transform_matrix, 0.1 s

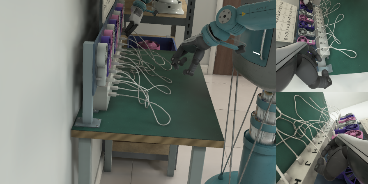R 491 -479 131, 46 -15 -88, 31 95 0, 0, tips 19 35 105, 19 53 106, 6 44 71. L 497 192 201, 48 12 -87, -22 97 1, 18, tips 17 -24 106, 17 -70 108, 7 -44 75. Base. Camera 940 1234 605, -27 -88 -39, -96 27 6
right matrix: -0.836 0.306 0.455 0.491 0.267 0.952 -0.148 -0.479 -0.479 -0.002 -0.878 0.131; gripper: 0.000; thumb: 0.019 0.035 0.105; index: 0.019 0.053 0.106; middle: 0.006 0.044 0.071
left matrix: -0.847 -0.224 0.483 0.497 -0.191 0.975 0.117 0.192 -0.497 0.007 -0.868 0.201; gripper: 0.018; thumb: 0.017 -0.024 0.106; index: 0.017 -0.070 0.108; middle: 0.007 -0.044 0.075
base: 0.000 0.000 0.000

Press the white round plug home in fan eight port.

right matrix: -0.831 0.311 0.461 0.495 0.272 0.950 -0.151 -0.481 -0.485 -0.001 -0.874 0.132; gripper: 0.010; thumb: 0.017 0.028 0.107; index: 0.017 0.066 0.108; middle: 0.006 0.044 0.073
left matrix: -0.847 -0.224 0.482 0.498 -0.191 0.975 0.118 0.191 -0.496 0.008 -0.868 0.201
